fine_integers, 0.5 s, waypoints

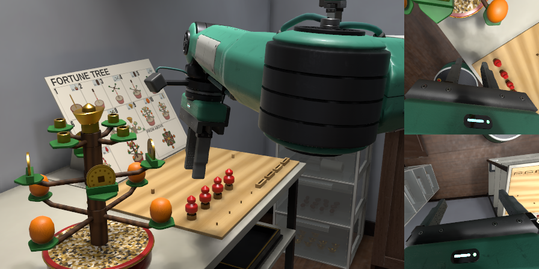R 411 -407 342, 0 0 -100, 0 100 0, 110. L 508 340 159, 10 11 -99, 67 -74 -1, 40. Base. Camera 185 998 431, 41 -87 -28, -91 -42 -1
41054,-40687,34243,18,-31397,1,11000,50802,33995,15865,-28688,-10986,-2032,3968,0,0,0

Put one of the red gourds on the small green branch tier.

41034,-40745,34227,17,-31397,0,11000,55737,25200,6585,-28596,-10632,-3106,3968,2,-6,0
